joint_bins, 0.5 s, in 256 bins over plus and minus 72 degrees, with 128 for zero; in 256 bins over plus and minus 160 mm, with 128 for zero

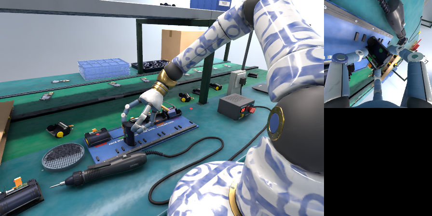R joints 52 57 46 101 10 51 -108, 502 30 69, -3 74 -67, 11 67 73, 60, tips 0 -34 146, 35 17 146, -35 19 146. Torso joints 479. Base. Camera 41 283 399, 69 -57 -44, -63 -78 3

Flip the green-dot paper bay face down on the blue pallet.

136 133 133 133 133 120 121 78 128 128 128 128 128 128 128 128 128 128 128 128 128
